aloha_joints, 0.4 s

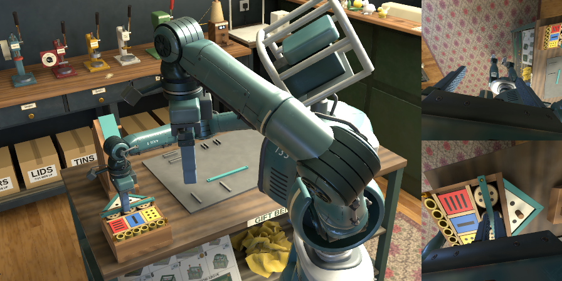R joints 63 39 -62 77 -113 95 9, 544 -265 90, 1 0 -100, 39 -92 0, 11. L joints 163 41 -119 92 -38 112 -133, 327 228 535, 0 0 -100, 0 -100 0, 110. Torso joints 490. Base. Camera 319 911 935, -4 -88 -48, -100 8 -5
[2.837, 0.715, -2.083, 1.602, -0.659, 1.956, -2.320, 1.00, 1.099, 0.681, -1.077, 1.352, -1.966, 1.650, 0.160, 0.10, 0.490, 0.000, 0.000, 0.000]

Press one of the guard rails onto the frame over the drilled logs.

[2.838, 0.716, -2.083, 1.604, -0.659, 1.955, -2.319, 1.00, 1.104, 0.680, -1.073, 1.347, -1.956, 1.659, 0.156, 0.23, 0.490, 0.000, 0.000, 0.000]
